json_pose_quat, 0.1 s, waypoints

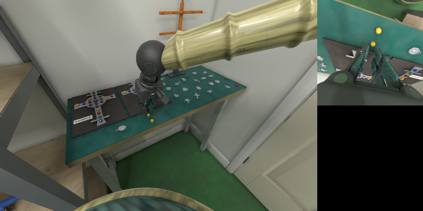R 425 285 45, 18 30 -94, -86 51 0, 20. Camera 123 44 368, 66 39 -64, 51 -86 0
{"arm": {"position": [0.425, 0.285, 0.045], "rotation": [0.152, -0.488, 0.855, 0.086], "gripper": 0.020}}

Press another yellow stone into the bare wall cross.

{"arm": {"position": [0.426, 0.286, 0.031], "rotation": [0.151, -0.484, 0.858, 0.085]}}
